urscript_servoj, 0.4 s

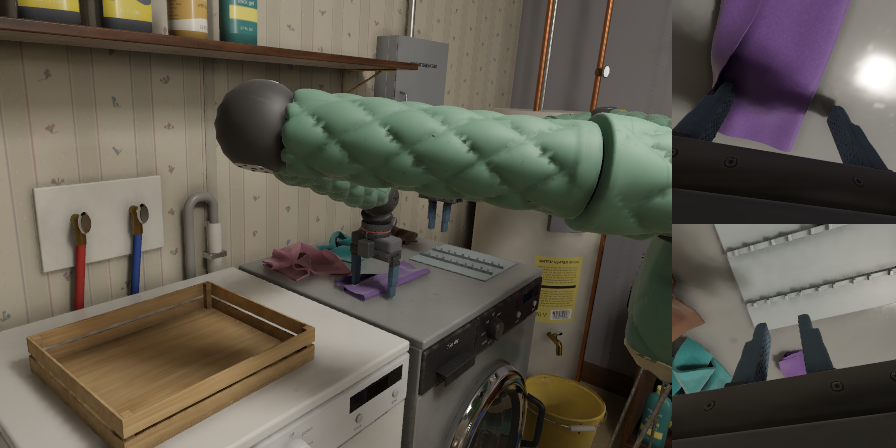R joints 96 52 -101 115 -90 82 -28, 706 -231 102, 0 0 -100, -100 1 0, 29. L joints 98 35 -114 113 89 -70 -13, 684 75 19, 0 0 -100, -100 1 0, 93. Torso joints 653. Base. Camera 36 944 449, 64 -72 -26, -74 -67 4
servoj([1.6679, 0.9147, -1.7617, 1.9995, -1.5704, 1.4373, -0.4805]) # right
rq_move(188) # right
servoj([1.7155, 0.6096, -1.9824, 1.9707, 1.5447, -1.2222, -0.2342]) # left
rq_move(41) # left
set_torso([0.653])
set_base([0.000, 0.000, 0.0000])

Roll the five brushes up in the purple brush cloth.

servoj([1.6685, 0.9150, -1.7614, 1.9994, -1.5695, 1.4379, -0.4810]) # right
servoj([1.7225, 0.5929, -1.9896, 1.9642, 1.5519, -1.2145, -0.2264]) # left
set_base([0.000, 0.000, 0.0002])
